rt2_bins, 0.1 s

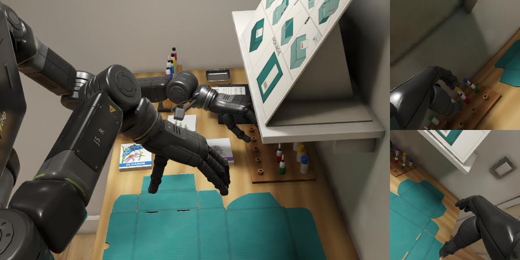R 408 -200 261, 0 0 -100, 100 0 0, 96, tips 15 -12 123, 21 106 124, 4 106 125, -13 107 122, -28 104 102. L 601 178 96, 52 -19 -83, -73 40 -55, 32, tips 15 -23 124, 24 -71 125, 6 -70 125, -10 -40 66, -22 -39 60. Base. Camera 384 -882 807, 5 84 -54, 99 -9 -5

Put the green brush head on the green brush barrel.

0 128 128 128 128 128 128 0 128 128 128 128 128 128 128 128 128 128 128 128 128 128 128 137 119 127 137 137 126 169 128 128 128 128 128 128 128 128 128 128 128 128 128 128 128 128 128 128
